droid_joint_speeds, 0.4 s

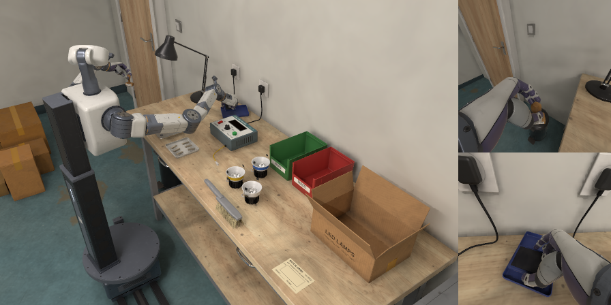R joints 73 10 -64 48 35 -56 83, 822 -64 55, 27 44 -86, 85 -53 0, 40, tips 16 8 124, 15 83 126, 6 44 66, -10 41 58, -21 40 53. L joints -14 56 48 125 59 -76 59, 461 480 184, 49 -37 -79, -73 -67 -13, 20, tips 15 -28 124, 24 -62 125, 6 -64 126, -10 -42 58, -22 -41 53. Torso joints 685. Base. Camera -540 -1699 1161, 53 64 -56, 76 -65 -3

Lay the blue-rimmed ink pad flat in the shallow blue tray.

[0.02, -0.06, 0.00, -0.14, 0.01, 0.04, -0.07, 0.73, 0.000, 0.000, 0.000, 0.000, 0.000, 0.000, 0.000, 0.000, 0.000, 0.000, 0.000, 0.000, 0.000, 0.000, 0.000, 0.00, 0.00, 0.00, 0.00, 0.00, 0.00, 0.00, 0.95, 0.000, 0.000, 0.000, 0.000, 0.000, 0.000, 0.000, 0.000, 0.000, 0.000, 0.000, 0.000, 0.000, 0.000, 0.000, 0.000, 0.000, 0.000, 0.000]
